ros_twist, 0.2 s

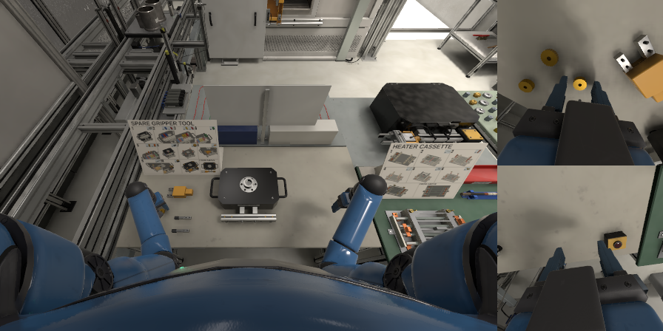R 366 -400 132, 0 0 -100, 0 -100 0, 65. L 395 420 27, 0 0 -100, 57 -82 0, 48. Base. Head 0 58. Camera 99 -1 906, 53 0 -85, 0 -100 0

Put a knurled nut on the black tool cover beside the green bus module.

right_twist: {linear: {x: 0.000, y: 0.000, z: 0.000}, angular: {x: 0.00, y: 0.00, z: 0.00}}
right_gripper: {position: 0.065}
left_twist: {linear: {x: 0.001, y: -0.003, z: -0.042}, angular: {x: 0.00, y: 0.00, z: 0.00}}
left_gripper: {position: 0.048}
cmd_vel: {linear: {x: 0.000, y: 0.000}, angular: {z: 0.00}}
head: {pan: 0.00, tilt: 0.00}
